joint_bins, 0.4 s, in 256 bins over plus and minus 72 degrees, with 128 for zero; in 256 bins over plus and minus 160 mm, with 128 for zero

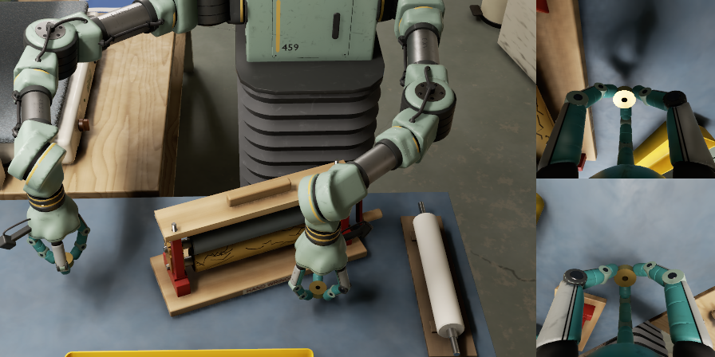R joints 100 54 -108 66 -111 100 -34, 561 -476 88, 0 0 -100, -97 -24 0, 25, tips 0 -21 146, 18 10 145, -18 10 146. L joints 87 -1 -92 51 -125 105 74, 606 -17 44, -1 0 -100, 56 83 0, 24, tips 0 19 146, 19 -11 146, -17 -9 146. Torso joints 398. Base. Camera 1487 -144 1148, -73 3 -68, 3 100 1

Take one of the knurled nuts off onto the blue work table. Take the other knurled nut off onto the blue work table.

116 128 133 113 129 121 166 19 128 128 128 128 128 128 128 128 128 125 127 128 126 128 125 128 17 128 128 128 128 128 128 128 128 128 128 128 128 128
